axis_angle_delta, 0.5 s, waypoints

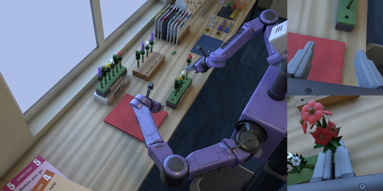R 509 -171 141, 71 -4 -71, -6 -100 0, 8. L 516 158 147, 5 -69 -72, -100 -7 0, 68. Base. Camera 75 909 1225, 37 -54 -76, -82 -57 1

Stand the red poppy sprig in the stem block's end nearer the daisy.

right position: -0.4 0.1 -1.1; rotation: -0.21 0.41 -0.89 0.9; gripper: 0.7
left position: 0.0 0.0 0.0; rotation: 0.88 -0.45 0.16 0.1
base: 0.0 0.0 0.0
